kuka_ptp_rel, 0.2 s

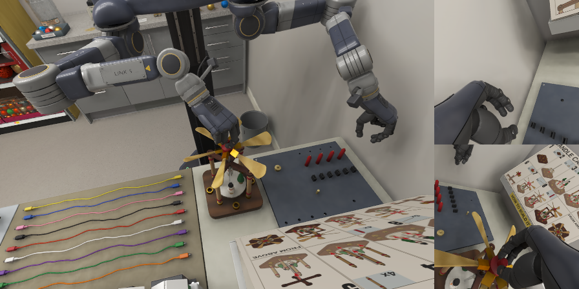R joints 24 95 -86 106 67 -64 47, 452 43 273, 5 3 -100, 75 66 6, 7, tips 15 36 124, 24 58 125, 6 57 126, -11 44 55, -22 42 51. L joints 79 89 -96 97 53 -72 76, 484 475 200, 0 0 -100, -64 -77 0, 21, tips 15 -29 124, 24 -65 125, 6 -65 125, -10 -41 66, -21 -39 60. Torso joints 612. Base. Camera 834 -16 708, -65 5 -76, 19 98 -9

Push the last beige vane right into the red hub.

R: PTP_REL {A1 -0.37, A2 0.20, A3 -0.30, A4 0.52, A5 -1.15, A6 -0.81, A7 1.85}
R: GRIP(0.0)
R: SET_thumb({thumb_x -0.1, thumb_y 2.8, thumb_z -0.8})
R: SET_middle({middle_x 0.1, middle_y -1.1, middle_z -0.7})
